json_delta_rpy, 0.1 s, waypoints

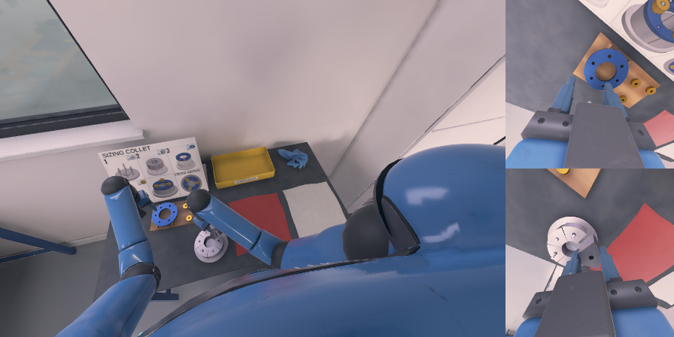R 396 31 127, 0 0 -100, 54 -84 0, 37. L 563 280 117, 1 0 -100, 24 -97 0, 54. Base. Camera 98 -28 876, 54 -22 -81, -38 -92 0

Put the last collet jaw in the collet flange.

{"right": {"position": {"x": -18.6, "y": 3.3, "z": -11.0}, "rotation": {"roll": 0.0, "pitch": 0.1, "yaw": 1.8}, "grip": 0.29}, "left": {"position": {"x": -1.2, "y": -0.4, "z": -0.1}, "rotation": {"roll": -0.1, "pitch": -0.1, "yaw": 0.5}}, "base": {"forward": 0.2, "left": -0.2, "turn_left": 0.0}}
